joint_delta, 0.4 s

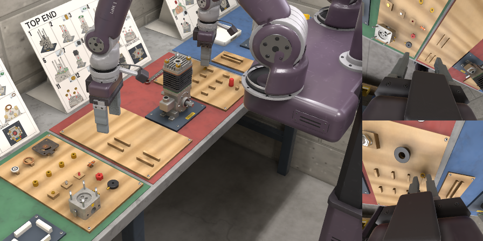R joints 9 60 31 63 1 26 -32, 504 -258 911, 0 0 -100, 38 -93 0, 22. L joints 20 35 26 97 0 22 1, 422 317 1035, 0 0 -100, 34 -94 0, 68. Torso joints 897. Base. Camera -291 1036 1771, 46 -66 -59, -82 -58 2

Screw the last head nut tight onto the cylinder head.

R499540493471499495503500 B500500500
